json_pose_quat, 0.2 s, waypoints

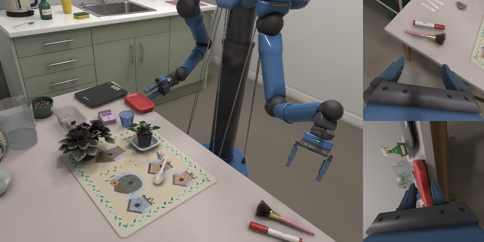R 320 -279 31, 90 -31 -31, -30 10 -95, 38. L 519 575 109, 62 -3 -78, 9 -99 11, 94. Camera 1389 632 760, -71 -46 -54, -57 82 5
{"right": {"position": [0.320, -0.279, 0.031], "rotation": [0.340, -0.471, 0.659, -0.477], "gripper": 0.038}, "left": {"position": [0.519, 0.575, 0.109], "rotation": [0.038, 0.942, 0.062, 0.328], "gripper": 0.094}}

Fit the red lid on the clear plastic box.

{"right": {"position": [0.321, -0.279, 0.028], "rotation": [0.340, -0.472, 0.660, -0.476]}, "left": {"position": [0.519, 0.575, 0.108]}}
